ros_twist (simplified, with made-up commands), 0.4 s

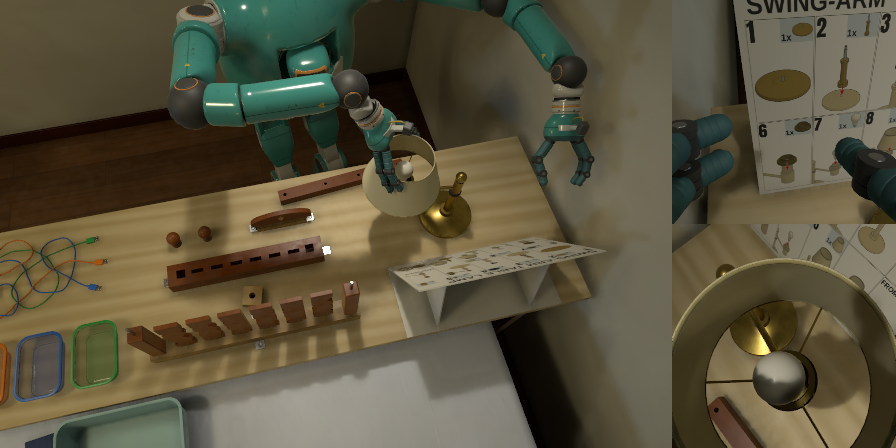R 533 44 320, 36 42 -83, 64 -76 -10, 123, tips 0 -71 146, 12 67 148, -12 72 147. L 715 362 270, 71 -34 -61, -43 -90 0, 60, tips 0 39 145, 12 -38 147, -12 -38 147. Base. Camera 983 -357 1217, -38 20 -90, 45 89 0

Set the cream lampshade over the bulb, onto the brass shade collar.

right_twist: {linear: {x: -0.015, y: 0.014, z: -0.004}, angular: {x: -0.07, y: -0.06, z: -0.25}}
right_gripper: {position: 0.108}
right_thumb: {thumb_x: 0.000, thumb_y: 0.000, thumb_z: 0.000}
right_index: {index_x: 0.000, index_y: 0.000, index_z: 0.000}
right_middle: {middle_x: 0.000, middle_y: 0.000, middle_z: 0.000}
left_twist: {linear: {x: 0.000, y: 0.000, z: 0.000}, angular: {x: 0.00, y: 0.00, z: 0.00}}
left_gripper: {position: 0.060}
left_thumb: {thumb_x: 0.000, thumb_y: 0.000, thumb_z: 0.000}
left_index: {index_x: 0.000, index_y: 0.000, index_z: 0.000}
left_middle: {middle_x: 0.000, middle_y: 0.000, middle_z: 0.000}
cmd_vel: {linear: {x: 0.000, y: 0.000}, angular: {z: 0.000}}
